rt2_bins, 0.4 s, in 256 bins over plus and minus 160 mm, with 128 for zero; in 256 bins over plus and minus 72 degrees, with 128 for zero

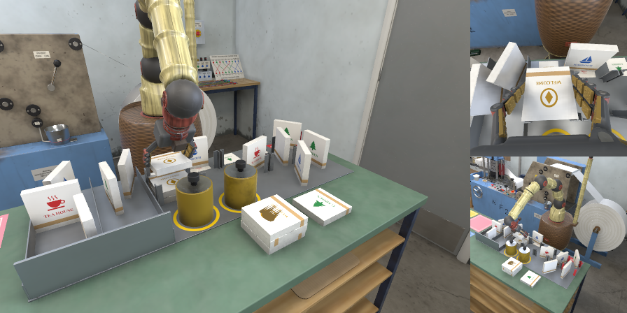R 479 -126 114, -64 1 -77, 0 100 1, 103. Base. Camera 1180 -327 456, -76 48 -43, 53 85 1

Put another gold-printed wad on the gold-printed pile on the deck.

0 130 129 126 128 128 128 73 128 128 128
